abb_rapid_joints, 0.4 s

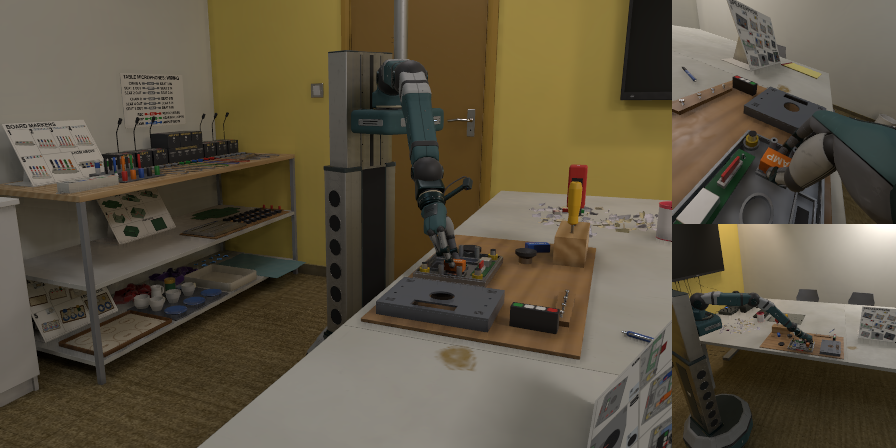R joints 40 86 51 -1 38, 669 -467 51, 41 14 -90, 36 -93 2, 11, tips 16 29 124, 15 64 125, 6 45 62. Torso joints 737. Base. Camera 1392 -1468 416, -72 65 -22, 67 74 -1
MoveAbsJ [39.9,85.5,50.7,-1.2,37.7], vmax, fine, tool0;
g_MoveTo 10.5;
Set_thumb [16.2,28.6,124.3];
Set_index [15.1,63.6,125.3];
Set_middle [6.3,44.5,62.5];
Set_torso [737.1];
Set_base [0.0,0.0,0.0];

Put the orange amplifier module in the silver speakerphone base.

MoveAbsJ [40.1,86.8,48.9,0.0,39.2], vmax, fine, tool0;
g_MoveTo 0.0;
Set_thumb [18.2,47.7,118.3];
Set_index [18.1,44.7,118.6];
Set_middle [6.3,44.6,62.5];
Set_base [0.1,0.0,0.0];
